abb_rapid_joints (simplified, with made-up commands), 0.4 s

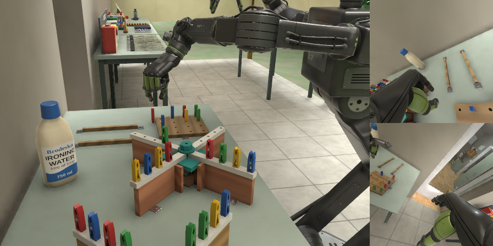R joints 103 81 -49 114 -86 107 -148, 353 -383 383, 0 0 -100, 100 0 0, 96, tips 15 -12 123, 21 106 124, 4 106 125, -13 107 122, -28 104 102. L joints 98 14 -100 76 61 -87 96, 611 74 153, 2 0 -100, -84 -54 -2, 9, tips 15 -29 124, 15 -64 125, 7 -42 72, -10 -39 64, -21 -39 59. Torso joints 425. Base. Camera 506 1062 464, 1 -93 -38, -100 -1 0
T_ROB_R: MoveAbsJ [102.6,80.6,-48.7,113.9,-86.5,107.4,-147.5], v10, fine, tool0;
T_ROB_R: g_MoveTo 96.0;
T_ROB_R: Set_thumb [14.9,-12.1,123.1];
T_ROB_R: Set_index [21.1,105.7,124.2];
T_ROB_R: Set_middle [3.9,106.3,125.3];
T_ROB_R: Set_ring [-12.5,106.7,121.6];
T_ROB_R: Set_little [-28.2,104.4,102.2];
T_ROB_L: MoveAbsJ [97.9,14.1,-99.7,76.1,61.4,-87.3,96.4], v10, fine, tool0;
T_ROB_L: g_MoveTo 8.9;
T_ROB_L: Set_thumb [14.8,-29.3,124.4];
T_ROB_L: Set_index [15.2,-64.5,125.4];
T_ROB_L: Set_middle [6.6,-42.0,71.9];
T_ROB_L: Set_ring [-9.8,-39.3,64.2];
T_ROB_L: Set_little [-21.3,-39.4,59.0];
Set_torso [425.5];
Set_base [0.0,0.0,0.0];

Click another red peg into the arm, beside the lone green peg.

T_ROB_R: MoveAbsJ [102.6,80.4,-48.6,113.9,-86.4,107.5,-147.4], v10, fine, tool0;
T_ROB_R: Set_thumb [14.9,-12.0,123.1];
T_ROB_L: MoveAbsJ [92.6,-2.3,-98.0,56.7,59.4,-76.8,82.5], v400, fine, tool0;
T_ROB_L: g_MoveTo 9.2;
T_ROB_L: Set_thumb [14.9,-28.9,124.5];
T_ROB_L: Set_index [15.3,-63.3,125.2];
T_ROB_L: Set_middle [5.7,-43.5,73.8];
T_ROB_L: Set_ring [-9.8,-40.5,66.2];
T_ROB_L: Set_little [-20.8,-39.5,59.5];
